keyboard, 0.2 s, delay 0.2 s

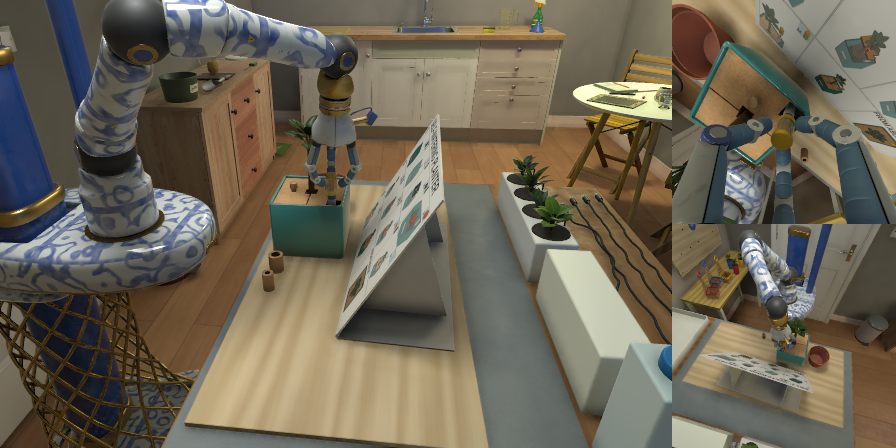R -15 388 907, -6 99 14, 5 14 -99, 31, tips 0 -24 146, 21 11 146, -20 11 146. Base. Camera 583, -1 48 88, 100 2 0

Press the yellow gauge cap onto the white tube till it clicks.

> d1 r12 s2 j7
